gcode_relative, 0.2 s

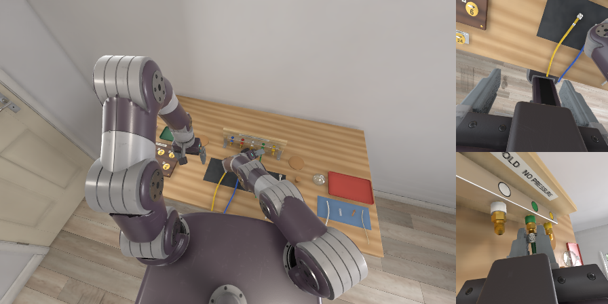R 589 -83 79, 64 -68 -34, -6 -49 87, 16. L 379 220 281, 0 0 -100, 0 -100 0, 94. Camera 14 11 943, 53 8 -84, 15 -99 0

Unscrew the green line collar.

T1 G91 G1 X0.0 Y-0.1 Z0.0 A0.0 B0.0 C0.0 S0.0
